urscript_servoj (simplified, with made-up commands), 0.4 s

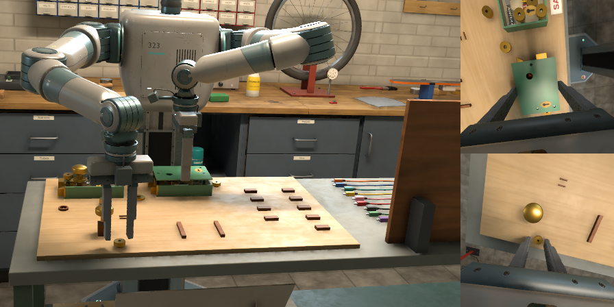R joints 88 21 -94 55 -89 84 -152, 782 -199 926, 0 0 -100, -11 99 0, 36. L joints 102 14 -107 122 -88 72 17, 431 -7 951, 0 0 -100, -100 0 0, 110. Torso joints 723. Base. Camera 2021 -291 1481, -93 24 -28, 23 97 7
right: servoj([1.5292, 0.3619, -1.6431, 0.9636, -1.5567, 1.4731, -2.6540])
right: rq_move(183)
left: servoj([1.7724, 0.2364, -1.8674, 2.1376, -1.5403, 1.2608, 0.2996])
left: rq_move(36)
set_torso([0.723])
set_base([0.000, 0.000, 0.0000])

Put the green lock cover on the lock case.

right: servoj([1.5300, 0.3623, -1.6430, 0.9647, -1.5565, 1.4737, -2.6533])
left: servoj([1.7645, 0.2312, -1.8885, 2.1360, -1.5589, 1.2442, 0.3056])
left: rq_move(59)
set_base([0.000, 0.000, -0.0002])
